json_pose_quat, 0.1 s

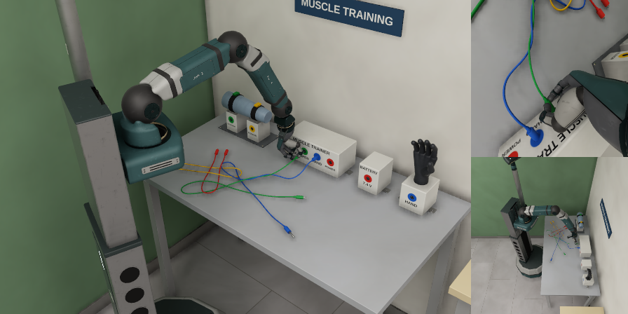R 645 102 52, 51 -46 -73, -29 70 -65, 1, tips 18 34 107, 19 56 108, 6 45 63. Base. Camera -254 -1352 1228, 33 76 -56, 90 -44 -6
{"arm": {"position": [0.645, 0.102, 0.052], "rotation": [0.202, -0.230, 0.901, -0.308], "gripper": 0.001, "thumb": [0.018, 0.034, 0.107], "index": [0.019, 0.056, 0.108], "middle": [0.006, 0.045, 0.063]}, "base": [0.000, 0.000, 0.000]}

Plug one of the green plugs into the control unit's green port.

{"arm": {"position": [0.653, 0.106, 0.052], "rotation": [0.201, -0.227, 0.902, -0.306], "gripper": 0.000, "thumb": [0.018, 0.039, 0.105], "index": [0.020, 0.051, 0.105]}}
